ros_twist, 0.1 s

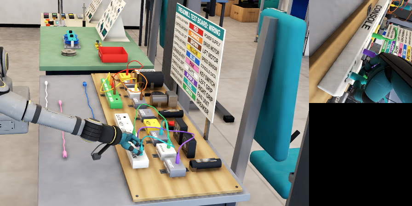R 557 -265 857, 78 -36 -51, 41 91 0, 5, tips 15 26 90, 15 50 92, 5 38 52. Base. Camera 237 -1442 1542, 26 89 -38, 96 -25 7

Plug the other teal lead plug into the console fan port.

twist: {linear: {x: -0.081, y: 0.008, z: 0.086}, angular: {x: 0.00, y: 0.00, z: 0.00}}
gripper: {position: 0.011}
thumb: {thumb_x: 0.000, thumb_y: -0.043, thumb_z: 0.013}
index: {index_x: -0.010, index_y: 0.046, index_z: -0.001}
middle: {middle_x: 0.000, middle_y: -0.010, middle_z: 0.019}
cmd_vel: {linear: {x: 0.000, y: 0.000}, angular: {z: 0.00}}
